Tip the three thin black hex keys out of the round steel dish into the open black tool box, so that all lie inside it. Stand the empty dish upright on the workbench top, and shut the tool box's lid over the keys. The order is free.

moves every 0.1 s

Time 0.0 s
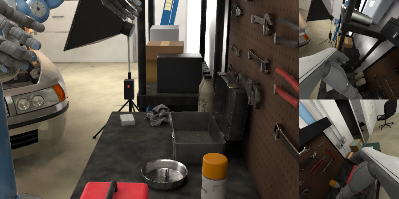C518 R439523435583550525520515403136t521485675i530648677m506649678r482650673l460647646e305572443 L488516613576564490505479402136t521515675i530352677m506351678r482350673l460353646e443452695

R498499500 L498499500
L498500499498499501500t500497501i500503501m500504500r500504500l500503501e501497496
L499503497496498502500t500493501i500507501m500507500r500507500l500505503e499494495
L499507494493496504500t500490501i500510501m500510500r500510500l500507504e497491494
L499512491489494507500t500490500i500510500m500510500r500510500e495489493
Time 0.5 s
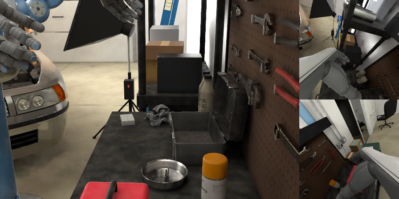C518 R439523435583551525520515403136t521485675i530648677m506649678r482650673l460647646e305572443 L488519611574566488510472405125t522506677i530361678m506360678r482359673l460359649e442450694

L500516488485491509500t500490500i500509500m500511500r500511500l501506503e495490494
L500519486482489511500t500490500i500510500m500511500r500511500l501506503e504502498
L500521483479487513500t500489500i500510500m500511500r500511500l500508503e515518503
L500523480477485514500t500489500i500511500m500511500r500510500l500509503
L501524478476484514500t500489500i500510500m500511500r500510500l500507503
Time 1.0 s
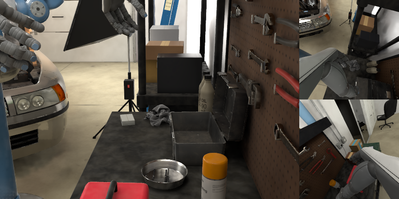C518 R439523435583551525520515403136t521485675i530648677m506649678r482650673l460647646e305572443 L489531602564574480539446425091t522490677i530378678m506378678r482377673l461371654e444454694

L501524477475483515500t500489500i500511500m500511500r500510500l500507502
L500523477475483515500t500490500i500511500m500510500r500511500l500509501
L499523477476482515500t500490500i500511500m500510500r500511500l500510500
L499524477476483515500t500491500i500510500m500511500r500511500l500510499
L499525477476483516500t500491500i500510500m500511500r500511500l500510500e516556516
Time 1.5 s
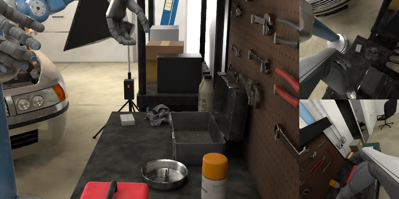C518 R439523434583551525520515403136t521485675i530648677m506649678r482650673l460647646e305572443 L489544589553578467572438469058t522474677i530395678m506395678r482394673l461386655e454475701

L499526478476484516500t500491500i500506500m500506500r500505500l500510500e504537516
L499526478476484516500t500491500i500506500m500505500r500505500l500510500e493514515
L498524479476484516500t500499500m500502500r500504500l500508500e491513516
L497524479475484516500t501487497i500511498m500506499e492519516
L498525479475485516500t500499500i500501500m500502500l500501500
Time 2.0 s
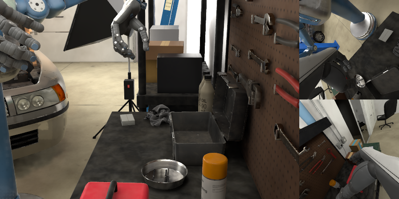C518 R439523434583550525520515403136t521485675i530648677m506649678r482650673l460647646e304572443 L489557576543574449590459517035t522461675i530407677m506403677r482402673l461399655e452487710

L498526479475485515500t500495499i500502499l500501500
L498525479475484515500t499504502i500496501
R498499500 L498525479475483515500t500502501
L498524480477483514500
L497523481480485512500t500501500
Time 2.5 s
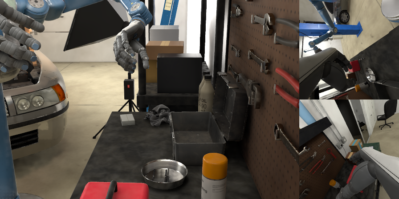C518 R439523435583551525520515403136t521485675i530648677m506649678r482650673l460647646e305572443 L489569564543561434584499554039t522464677i530403678m506403678r482402673l461400655e449496715

L496520482483486511500
L497516485487489508500e508527498
L497512488490492506500e508521496
L496510490492493505500e507520496
L496509490493493505500e507521496
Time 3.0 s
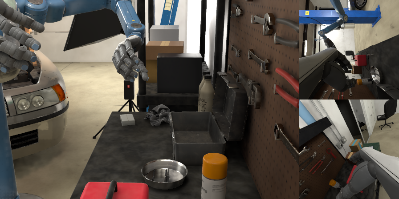C518 R439523434583551525520515403136t521485675i530648677m506649678r482650673l460647646e305572443 L489576557547554430572522566040t521464677i530403678m506403678r482402673l461400655e451508716

L496508491493493505500e506521497
L497508491493494505500e506523497
R499499501 L497508492494495505500e506522496
L497507492495495504500e507519494
L497506492495495504500
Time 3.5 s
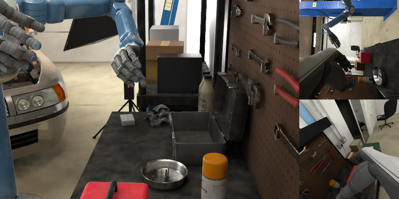C518 R440523435583551525520515403136t521485675i530648677m506649678r482650673l460647646e305572443 L489581553550551430562536570040t521464677i530403678m506403678r482402673l461400655e453518715

L497505492496495504500
L497505492496495504500
L496505492495496504500e507513493
R498499500 L496506492495495504500
L497506491495495505500
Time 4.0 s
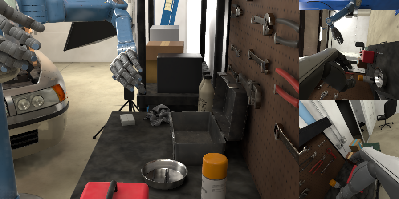C518 R439523435583551525520515403136t521485675i530648677m506649678r482650673l460647646e305572443 L488584548552549430552546572040t521464677i530403678m506403678r482402673l461400655e455525714

L497506488495494505500
L498507487494493506500
L498508486494492506500
L498509487494492506500
L498508487494492506500
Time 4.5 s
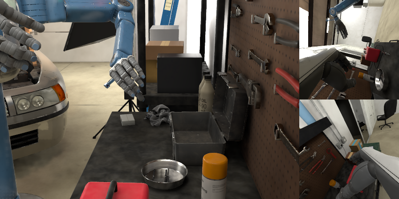C518 R439523435583551525520515403136t521485675i530648677m506649678r482650673l460647646e305572443 L489589542555548432536559572040t521464677i530403678m506403678r482402673l461400655e463526705

L499511480493490509500
L499516471491486514500
L499499500500500500500
L502500499
hold
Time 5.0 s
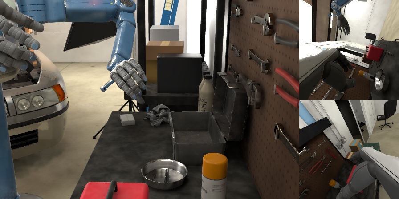C518 R439523435583551524520515403136t521484675i530648677m506649678r482650673l460647646e305572443 L490590540557549434530563572040t521464677i530403678m506403678r482402673l461400655e467526700

hold
L499499499
hold
R500500500
L499499499
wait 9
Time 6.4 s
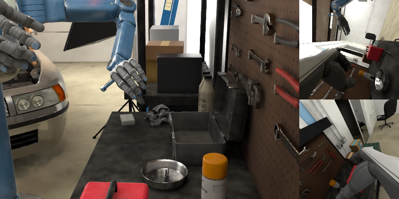C518 R439523435583551525520515403136t521484675i530648677m506649678r482650673l460647646e305572443 L490590540557549434530563572040t521464677i530403678m506403678r482402673l461400655e467526700

hold
Le501502498
hold
L499500499
hold
R499499500
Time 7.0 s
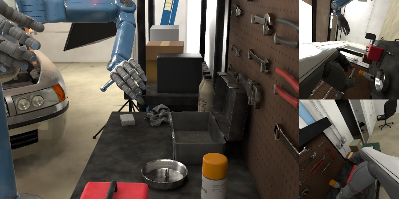C518 R439523435583550525520515403136t521484675i530648677m506649678r482650673l460647646e305572443 L490590540557549434530563572040t521464677i530403678m506403678r482402673l461400655e467526700

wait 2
R499499501
hold
Le503499496
Le503499496
Le503499496
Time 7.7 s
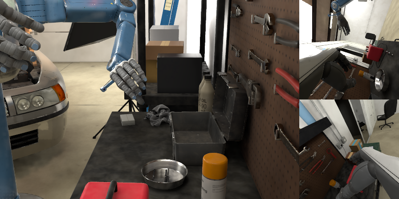C518 R439523435583551525520515403136t521484675i530648677m506649678r482650673l460647646e305572443 L490590540557549434530563572040t521464677i530403678m506403678r482402673l461400655e467526700

Le503500497
Le503500497
L499499500e503499497
Le503499497
Le503499497
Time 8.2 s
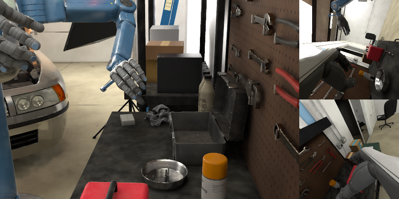C518 R439523435583551525520515403136t521484675i530648677m506649678r482650673l460647646e305572443 L490590540557549434530563572040t521464677i530403678m506403678r482402673l461400655e467526700

Le503500497
Le503500497
Le503499497
Le503499497
Le503499497
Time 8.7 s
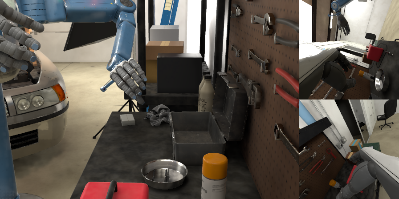C518 R439523434583551525520515403136t521484675i530648677m506649678r482650673l460647646e305572443 L490590540557549434530563572040t521464677i530403678m506403678r482402673l461400655e467526700

Le503499497
Le503499497
Le503499497
Le503499497
Le503499497
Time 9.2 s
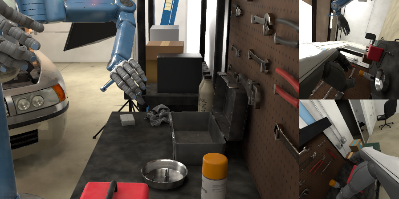C518 R439523434583551525520515403136t521484675i530648677m506649678r482650673l460647646e305572443 L490590540557549434530563572040t521464677i530403678m506403678r482402673l461400655e467526700

Le503499497
Le503499497
Le503499497
Le503499497
Le503499497
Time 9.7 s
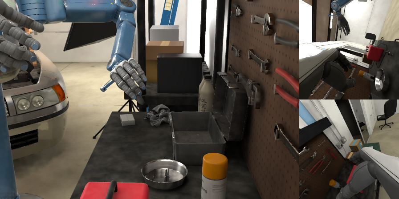C518 R439523434583551525520515403136t521484675i530648677m506649678r482650673l460647646e305572443 L490590540557549434530563572040t521464677i530403678m506403678r482402673l461400655e467526700

Le503499497
Le503499497
Le503499497
L500499500e503499497
Le503499497
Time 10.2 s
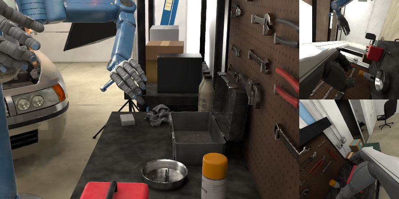C518 R439523434583551525520515403136t521484675i530648677m506649678r482650673l460647646e305572443 L490590540557549434530563572040t521464677i530403678m506403678r482402673l461400655e467526700

Le503498497
L499499501e494517506
Le493518507
Le492521508
Le491524509
Le489528511
L499499500e486533513
Le483539516
Le482542517
Le482543517
Le482543517
Le482543517
Le482543517
Le482543517
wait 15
L499499499
hold
hold
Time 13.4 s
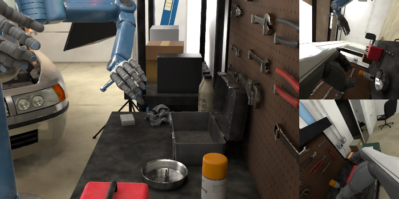C518 R439523435583551525520515403136t521484675i530648677m506649678r482650673l460647646e305572443 L489590540557549434530563572040t521464677i530403678m506403678r482402673l461400655e467526700

L499499499
hold
hold
hold
L499499498e502501496
Le502501496
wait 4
L499500499
hold
Le502499496
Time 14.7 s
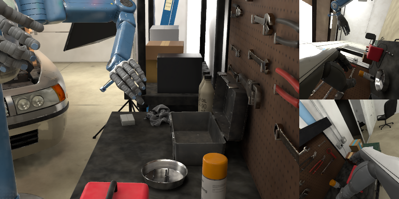C518 R439523435583550525520515403136t521484675i530648677m506649678r482650673l460647646e305572443 L489590540557549434530563572040t521464677i530403678m506403678r482402673l461400655e467526700

Le501499497
Le501499497
Le502500497
Le501499497
Le502500497
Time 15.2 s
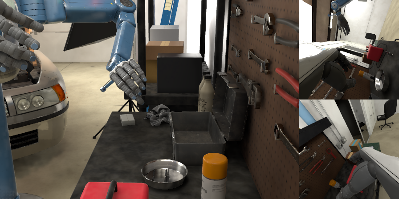C518 R439523435583550525520515403136t521484675i530648677m506649678r482650673l460647646e305572443 L489590540557549434530563572040t521464677i530403678m506403678r482402673l461400655e467526700

L499500499e502500497
Le502500497
Le501499497
Le502500497
Le502500497
Le502500497
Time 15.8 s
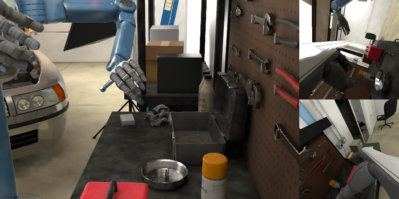C518 R439523435583550525520515403136t521484675i530648677m506649678r482650673l460647646e305572443 L489590540557549434530563572040t521464677i530403678m506403678r482402673l461400655e467526700

Le501499497
L499500499500500501500e502500497
Le502500497
L500499499e502500497
Le502499498
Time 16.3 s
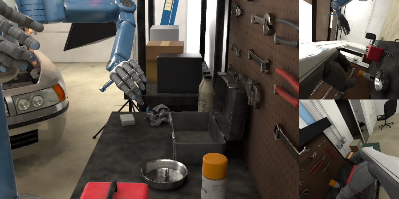C518 R439523435583550525520515403136t521484675i530648677m506649678r482650673l460647646e305572443 L489590540557549434529563572040t521464677i530403678m506403678r482402673l461400655e467526700

Le502499498
Le502499497
Le502499497
L500500500e502499497
Le502499497
Le502499497
L500499500e502499497
Le502499498
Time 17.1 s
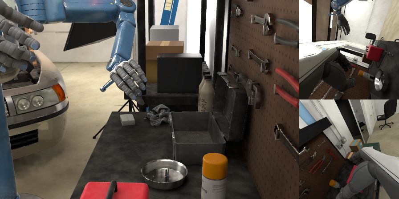C518 R439523434583550525520515403136t521484675i530648677m506649678r482650673l460647646e305572443 L489590540557549434529563572040t521464677i530403678m506403678r482402673l461400655e467526700

L500499501e502500498
Le502500497
Le502499497
L500499501e502500497
L501499501e502500497
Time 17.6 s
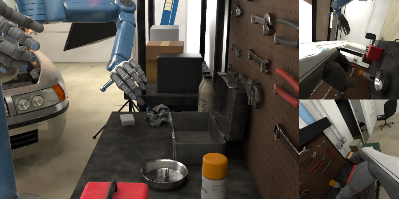C518 R439523434583550525520515403136t521484675i530648677m506649678r482650673l460647646e305572443 L490590540557549434529563572040t521464677i530403678m506403678r482402673l461400655e467526700

Le502500497
L501500502e502499497
Le502499497
L501499502e502499497
Le502500497
L500499502500500499500e502500497
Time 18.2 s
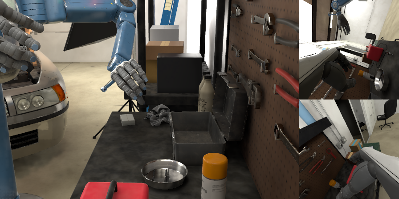C518 R439523434583550525520515403136t521484675i530648677m506649678r482650673l460647646e305572443 L490591540557549434529563572040t521464677i530403678m506403678r482402673l461400655e467526700

Le502499497
L499498501e503499497
L499498501e502499497
Le503499497
Le503499497
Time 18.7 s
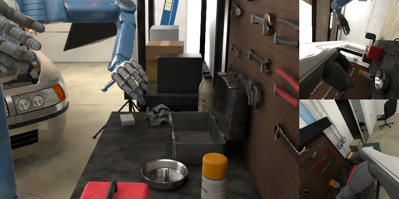C518 R440523435583551525520515403136t521484675i530648677m506649678r482650673l460647646e305572443 L491591541557549434530563572040t521464677i530403678m506403678r482402673l461400655e466526701

Le503499496
Le503499496
L499499501e503499497
Le503499497
Le503499496
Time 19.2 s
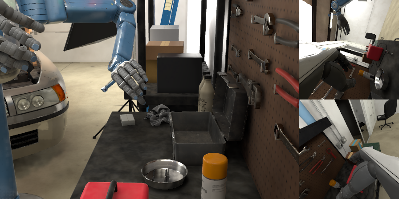C518 R439523435583551525520515403136t521484675i530648677m506649678r482650673l460647646e305572443 L491591541557549434530563572040t521464677i530403678m506403678r482402673l461400655e466526701

L499498500e503499496
Le503499496
L499498500500499500500e503499496
Le503499496
Le503499496
Le503499496
Le503498496
Le503499496
Le503499496
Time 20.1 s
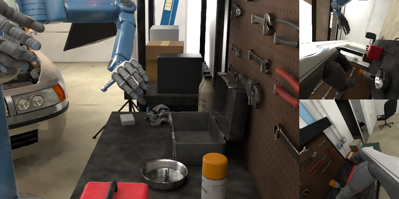C518 R439523435583551525520515403136t521484675i530648677m506649678r482650673l460647646e305572443 L491591541558549434529563572040t521464677i530403678m506403678r482402673l461400655e466526701

Le503499496
Le503499496
Le503499496
L497498500e502499497
L497497500e502499497
L497497500e502499497
Le503498496
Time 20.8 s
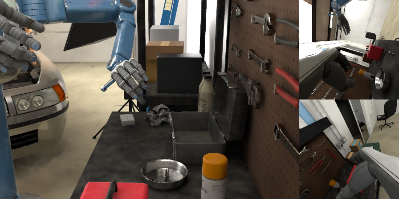C518 R439523435583551525520515403136t521484675i530648677m506649678r482650673l460647646e305572443 L490590541558549434529563572040t521464677i530403678m506403678r482402673l461400655e466526701

Le503499496
Le503499496
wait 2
L494502507
L490505514
L484510523
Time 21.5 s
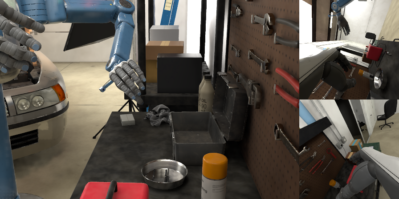C518 R440523434583551525520515403136t521484675i530648677m506649678r482650673l460647646e305572443 L488592544558549434529563572040t521464677i530403678m506403678r482402673l461400655e464527704

L481512529e486500517
L480514532e486496517
L480514531
L480515530
Re502501500 L481513529e488492512
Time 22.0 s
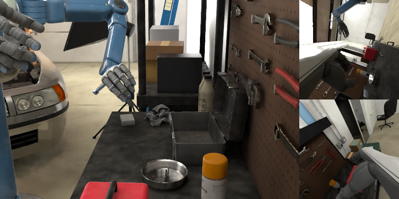C518 R439523434583551525520515403136t521484675i530648677m506649678r482650673l460647646e305572443 L478599560558548434529563572040t521464677i530403678m506403678r482402673l461400655e455526714

L484511525e495489506
L487509520e497490504
L492505511
L497501503
hold
hold
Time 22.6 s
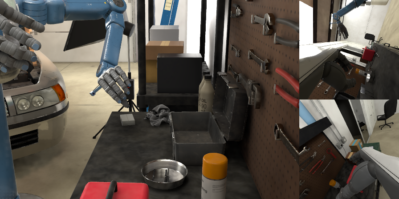C518 R439523434583551525520515403136t521484675i530648677m506649678r482650673l460647646e305572443 L474603566558549434529563572040t521464677i530403678m506403678r482402673l461400655e452523716

hold
hold
hold
L499499501
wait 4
Le506498496
hold
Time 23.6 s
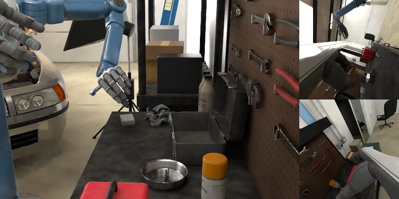C518 R439523435583551525520515403136t521484675i530648677m506649678r482650673l460647646e305572443 L474603567558549434529563572040t521464677i530403678m506403678r482402673l461400655e452522716

Re502500501 Le507495494
hold
Re503500501 Le507496494
hold
Re503500501 Le506496494
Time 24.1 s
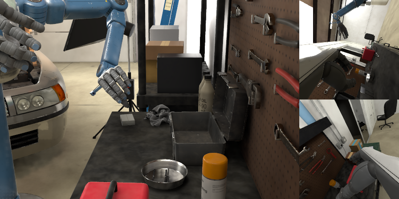C518 R439523434583551525520515403136t521484675i530648677m506649678r482650673l460647646e305572443 L474603567558549434529563572040t521464677i530403678m506403678r482402673l461400655e454520714

hold
Le505496494
hold
Le505496494
hold
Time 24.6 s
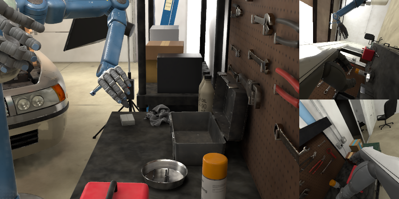C518 R439523435583551525520515403136t521484675i530648677m506649678r482650673l460647646e305572443 L474603567558549434529563572040t521464677i530403678m506403678r482402673l461400655e456518713

Re502500500 Le505497495
hold
Le504498496
hold
Le505497494
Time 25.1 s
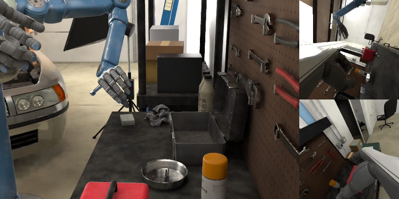C518 R439523434583551525520515403136t521484675i530648677m506649678r482650673l460647646e305572443 L474603567558549434529563572040t521464677i530403678m506403678r482402673l461400655e457516711

hold
Le505498494
hold
Le504498496
hold
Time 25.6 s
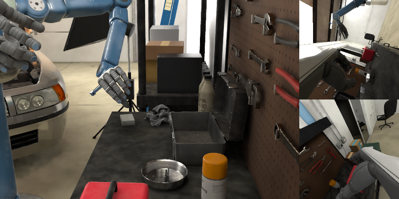C518 R439523435583551525520515403136t521484675i530648677m506649678r482650673l460647646e305573443 L474603567558549434529563572040t521464677i530403678m506403678r482402673l461400655e459514709

Le504498496
L499498501
Le504497496
hold
Le505498494
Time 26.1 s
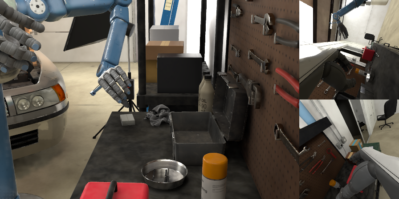C518 R439523435583551525520515403136t521484675i530648677m506649678r482650673l460647646e305573443 L474603567558549434529563572040t521464677i530403678m506403678r482402673l461400655e460512707

hold
Le505499493
hold
hold
hold
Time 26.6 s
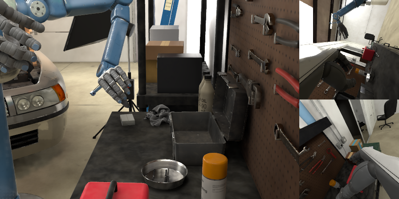C518 R439523435583551525520515403136t521484675i530648677m506649678r482650673l460647646e305572443 L474603567558549434529563572040t521464677i530403678m506403678r482402673l461400655e462511706

hold
L494501498499499502500
L489503496498497504500
L482506494497494506500
L478507492496493507500
L474508491495492508500
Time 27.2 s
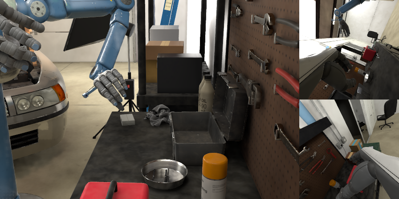C518 R439523434583551525520515403136t521484675i530648677m506649678r482650673l460647646e305572443 L469605565558551436519568571040t521464677i530403678m506403678r482402673l461400655e463519705

L474509490495491508500
L473510490495491509500
L474510490495491509500
L474509490494492509500
L474509490495492509500
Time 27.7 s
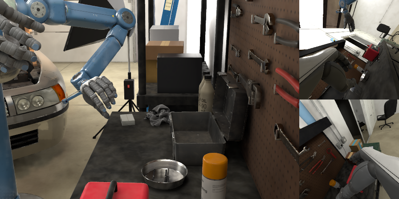C518 R439523434583551525520515403136t521484675i530648677m506649678r482650673l460647646e305572443 L456611560559554441496576565040t521464677i530403678m506403678r482402673l461400655e464541701

L475508491495492508500
L478507492496492507500
L483506494497494505500
L488504495498497504500
L493501498499499502500
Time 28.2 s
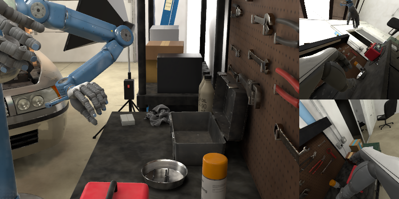C518 R439523434583551525520515403136t521484675i530648677m506649678r482650673l460647646e305572443 L447615556560557444480578559040t521464677i530403678m506403678r482402673l461400655e461561697

hold
L499499500
hold
hold
hold
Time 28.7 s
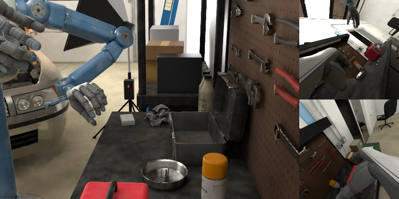C518 R439523435583551525520515403136t521484675i530648677m506649678r482650673l460647646e305572443 L447616556559558444479578559040t521464677i530403678m506403678r482402673l461400655e461561696

L502498493499499500500
L506497485499498501500
L510497475499498502500
L514496468498497503500
L520495461497497503500
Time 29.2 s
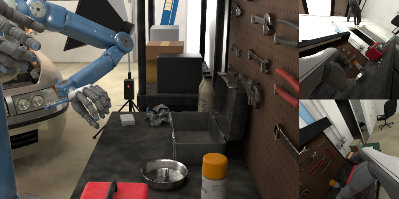C518 R439523434583551525520515403136t521484675i530648677m506649678r482650673l460647646e305572443 L452615545559559445474579556040t521464677i530403678m506403678r482402673l461400655e461568691

L524495458498496504500
L529493458498496504500
L532493459497496503500
L535493462497497503500
L537493465497497503500
